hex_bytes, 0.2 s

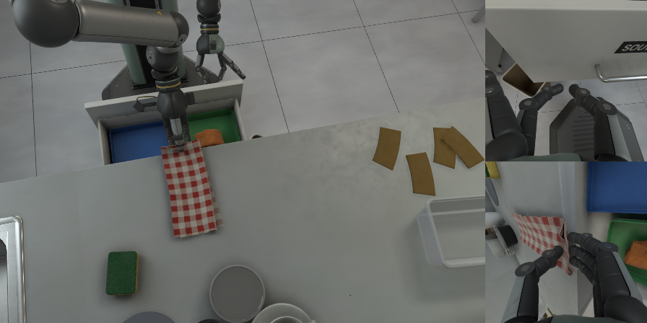R -97 969 426, 15 73 -67, -16 69 71, 8, tips 0 -14 145, 23 12 147, 0 12 147, -23 12 147. L -21 1142 736, 6 64 -76, -100 0 -8, 8, tips 0 14 145, 23 -103 129, 0 -12 146, -23 -103 129. Base. Camera 1786, 7 93 36, 100 -7 0

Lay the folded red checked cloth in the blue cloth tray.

8047D082D800800800E908007F080080081280080080B80080080E7FF800800800800800800F01800800800800800800800800800800800800800800800
